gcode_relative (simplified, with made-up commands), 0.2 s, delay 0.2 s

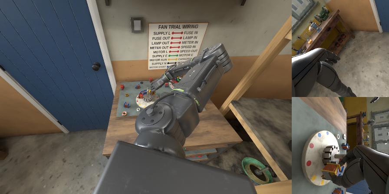R 172 -654 933, 50 -28 -82, 49 87 0, 15, tips 13 21 104, 13 58 105, 6 38 53, -9 35 47, -18 35 43. L 504 262 1066, 0 0 -100, -100 0 0, 81, tips 13 10 103, 18 -89 104, 3 -90 105, -11 -90 102, -24 -88 86. Base. Head -75 43. Camera 73 -81 1406, 19 -71 -68, -97 -26 0

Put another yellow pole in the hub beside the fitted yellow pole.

T1 G91 G1 X-0.2 Y-0.5 Z-4.6 A0.0 B0.0 C0.0 S0.0
